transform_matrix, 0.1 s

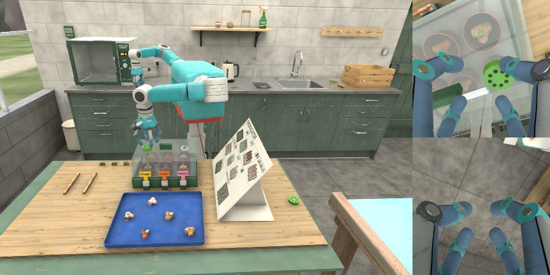R 328 -394 246, -1 0 -100, 58 81 -1, 30, tips 0 -22 123, 22 0 124, 0 22 123, -22 0 123. L 347 451 202, -1 0 -100, 99 13 -1, 52, tips 0 33 123, 33 0 123, 0 -32 124, -32 0 123. Base. Camera 406 1416 692, -29 -85 -45, -95 31 2
right matrix: -0.814 0.581 -0.006 0.328 0.581 0.814 -0.002 -0.394 0.003 -0.005 -1.000 0.246; gripper: 0.030; thumb: 0.000 -0.022 0.123; index: 0.022 0.000 0.124; middle: 0.000 0.022 0.123; ring: -0.022 0.000 0.123
left matrix: -0.132 0.991 -0.007 0.347 0.991 0.132 -0.003 0.451 -0.002 -0.007 -1.000 0.202; gripper: 0.052; thumb: 0.000 0.033 0.123; index: 0.033 0.000 0.123; middle: 0.000 -0.032 0.124; ring: -0.032 0.000 0.123
base: 0.000 0.000 0.000

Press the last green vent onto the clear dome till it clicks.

right matrix: -0.814 0.580 -0.005 0.328 0.580 0.814 -0.002 -0.394 0.003 -0.005 -1.000 0.246; index: 0.022 0.000 0.123; ring: -0.021 0.000 0.123
left matrix: -0.131 0.991 -0.007 0.336 0.991 0.131 -0.005 0.477 -0.004 -0.008 -1.000 0.210; gripper: 0.062; thumb: 0.000 0.037 0.123; index: 0.038 0.000 0.123; middle: 0.000 -0.038 0.123; ring: -0.038 0.000 0.123
